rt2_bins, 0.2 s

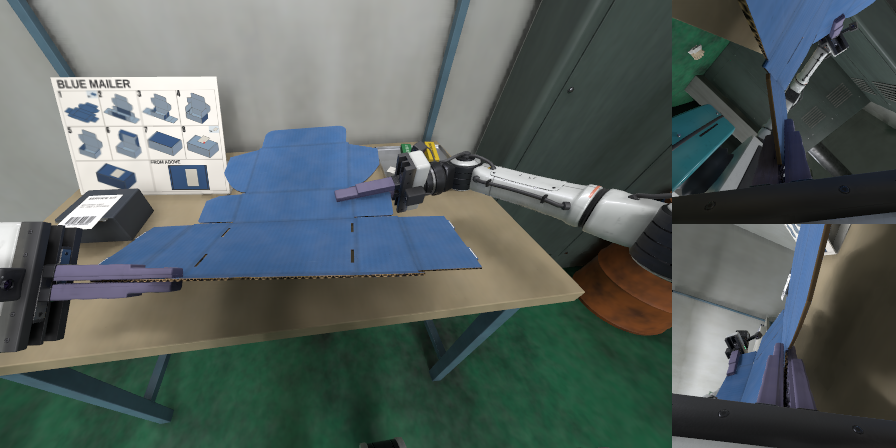R 538 -71 118, -4 99 -13, 20 -12 -97, 3. L 330 163 180, -6 -100 -6, 81 -8 58, 3. Base. Head -7 44. Camera 152 -10 416, 72 -9 -69, -13 -99 0

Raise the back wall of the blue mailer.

0 127 127 129 123 91 135 255 134 122 125 136 166 129 255 128 128 128 128 128
